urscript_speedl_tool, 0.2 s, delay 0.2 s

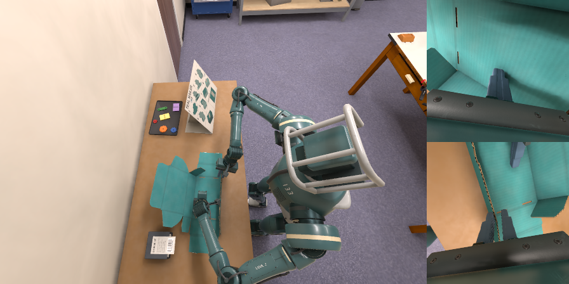R 14 1042 336, -32 92 -24, -95 -29 13, 15. L -94 1119 233, -4 87 49, -7 49 -87, 0. Base. Camera 1135, -3 88 47, 100 3 0

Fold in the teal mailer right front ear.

speedl(in_tool([-0.106, -0.138, -0.014, 0.14, 0.37, -0.11]), a=5) # right
rq_move(254) # right
speedl(in_tool([0.000, 0.000, 0.000, 0.00, 0.00, 0.00]), a=5) # left
rq_move(255) # left
set_base([0.000, 0.000, 0.00])
